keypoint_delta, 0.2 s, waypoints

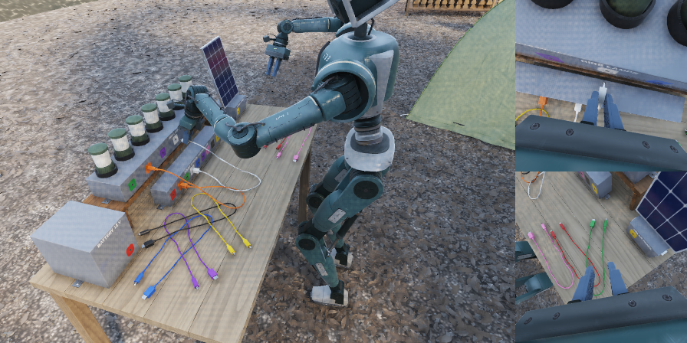R 38 586 1525, -32 88 -35, -74 0 68, 26. L -303 670 1099, -36 93 11, 31 0 95, 12. Base. Camera 813, -3 61 79, 100 5 0

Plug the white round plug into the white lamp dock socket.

R500500500 L497500501497500489504500511 B500500500
